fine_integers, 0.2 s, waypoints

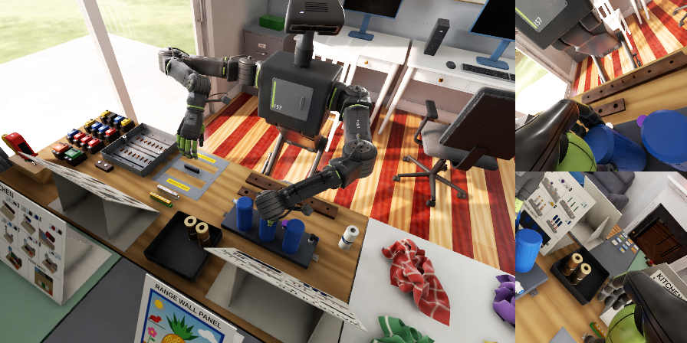R 431 -211 268, 0 -1 -100, 97 26 0, 52, tips 15 13 124, 21 80 126, 4 81 125, -12 81 122, -28 83 109. L 490 119 167, 1 -1 -100, 93 36 0, 51, tips 14 -15 124, 21 -81 126, 4 -83 125, -13 -74 122, -28 -77 109. Base. Camera 964 272 891, -63 -28 -72, -46 89 5
43112,-21099,26786,19025,24879,-87,5216,1480,1329,12396,2090,8031,12555,383,8060,12527,-1234,8071,12168,-2769,8268,10913,48997,11859,16705,17723,25821,-69,5131,1444,-1543,12389,2116,-8093,12591,355,-8256,12548,-1294,-7425,12190,-2756,-7722,10932,0,0,0

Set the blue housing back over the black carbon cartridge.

43074,-21126,26757,19026,24885,-74,5208,1487,1295,12398,2090,8015,12554,387,8108,12521,-1232,8086,12169,-2763,8285,10910,49023,11694,17197,22113,22329,11,3616,1536,-5362,11194,2000,-5828,12189,422,-6742,12157,-1195,-7232,12090,-2750,-7734,10933,-7,-5,0
